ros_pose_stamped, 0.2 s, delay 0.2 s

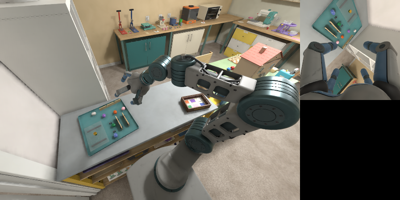R 443 52 1150, 54 39 -74, 79 6 61, 107, tips 0 -61 158, 64 0 158, 0 64 158, -64 0 158. Base. Head -25 49. Camera 11 130 1564, 60 -28 -75, -43 -91 0
pose: {position: {x: 0.4434, y: 0.0520, z: 1.1502}, orientation: {x: 0.593, y: 0.721, z: 0.347, w: 0.089}}
gripper: {position: 0.1067}
thumb: {thumb_x: 0.0000, thumb_y: -0.0615, thumb_z: 0.1576}
index: {index_x: 0.0642, index_y: 0.0000, index_z: 0.1577}
middle: {middle_x: 0.0000, middle_y: 0.0643, middle_z: 0.1577}
ring: {ring_x: -0.0642, ring_y: 0.0000, ring_z: 0.1578}
base: {forward: 0.0000, left: 0.0000, turn_left: 0.000}
head: {pan: -0.439, tilt: 0.849}

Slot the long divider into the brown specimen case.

pose: {position: {x: 0.4973, y: 0.0785, z: 1.0911}, orientation: {x: 0.385, y: 0.864, z: 0.260, w: 0.193}}
gripper: {position: 0.0722}
thumb: {thumb_x: 0.0000, thumb_y: -0.0421, thumb_z: 0.1576}
index: {index_x: 0.0459, index_y: 0.0000, index_z: 0.1577}
middle: {middle_x: 0.0000, middle_y: 0.0459, middle_z: 0.1577}
ring: {ring_x: -0.0458, ring_y: 0.0000, ring_z: 0.1578}
